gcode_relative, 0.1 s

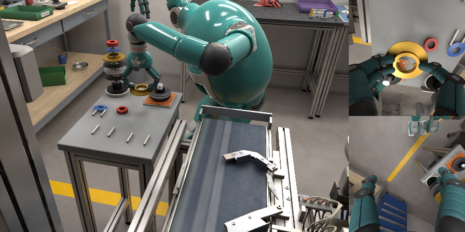R 317 -194 272, 0 0 -100, 0 100 0, 126, tips 0 -75 146, 12 74 147, -12 74 147. L 467 164 87, 0 1 -100, 83 -56 -1, 44, tips 0 31 130, 12 -30 131, -12 -30 131. Base. Camera 831 1094 597, -40 -75 -53, -88 47 0

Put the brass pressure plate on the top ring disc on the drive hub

T2 G91 G1 X-22.4 Y-8.9 Z0.8 A0.0 B0.1 C1.3 S29.4
